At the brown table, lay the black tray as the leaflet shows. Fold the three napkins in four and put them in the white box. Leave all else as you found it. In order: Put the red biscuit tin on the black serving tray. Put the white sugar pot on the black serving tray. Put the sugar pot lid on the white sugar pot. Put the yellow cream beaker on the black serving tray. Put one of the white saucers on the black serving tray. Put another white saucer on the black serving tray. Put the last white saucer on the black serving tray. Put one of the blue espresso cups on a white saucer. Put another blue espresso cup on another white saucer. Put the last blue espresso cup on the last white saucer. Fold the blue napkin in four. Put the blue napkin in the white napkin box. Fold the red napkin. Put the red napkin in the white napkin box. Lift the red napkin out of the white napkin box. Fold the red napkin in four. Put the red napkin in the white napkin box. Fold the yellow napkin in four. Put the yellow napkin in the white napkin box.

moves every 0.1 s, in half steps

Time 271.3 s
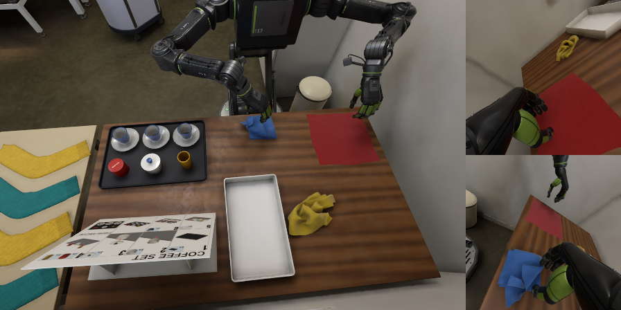C563 R523673383497600500598503480040t516518625i521573625m504573625r488573621l472576609e439636421 L623669386499600496490504599033t515478624i521429625m504429625r487428622l473426609e668628473

R566530515501474502500t499505500e558510466
R561528513499476503500t500511498i500494499m500497499r500498500l500497500
R555528513499478503500t500503500i500498500m500498500
R546530512499482503500t501506499i500497500m500497500r500498500
R533530508498486501500t500498501i500501501m500499501l500499500
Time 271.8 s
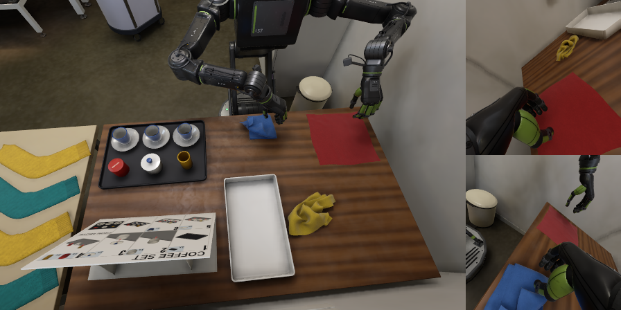C563 R542683387493600500600507504027t515527624i521568625m504569625r488570621l472572609e454640414 L623669386499600496489504599033t515478624i521429625m504429625r487428622l473426609e668628473

R522526506500490500500
R512524504500494500500
R506520504
R501516502
R498510501
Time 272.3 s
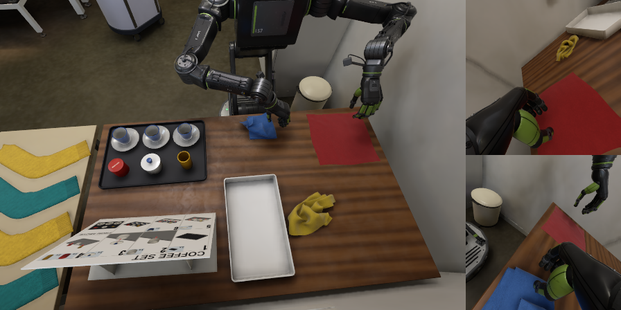C563 R546689388493600500599507510028t515526625i521569626m504569626r488569621l472571609e458643413 L623669386499600496490504599033t515478624i521429625m504429625r487428622l473426609e668628473

R498506501
R498504501
hold
hold
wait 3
R494496502 L496496501
